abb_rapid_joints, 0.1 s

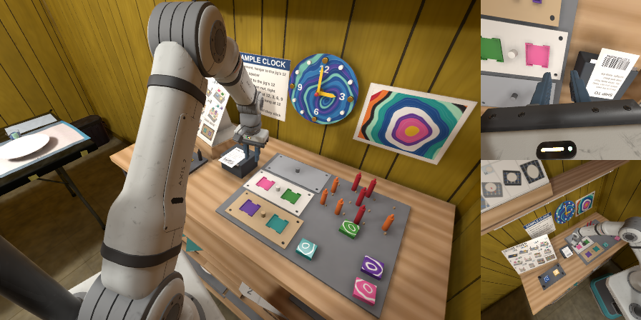R joints -33 36 98 0 43 6, 542 311 134, 5 3 -100, -46 89 0, 29. Torso joints 557. Camera 114 -206 660, 46 63 -63, 79 -61 -4
MoveAbsJ [-32.9,36.4,97.5,-0.2,42.7,5.8], vmax, fine, tool0;
g_MoveTo 29.0;
Set_torso [556.9];

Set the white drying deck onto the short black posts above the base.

MoveAbsJ [-27.5,37.0,98.4,-0.3,42.8,6.5], vmax, fine, tool0;
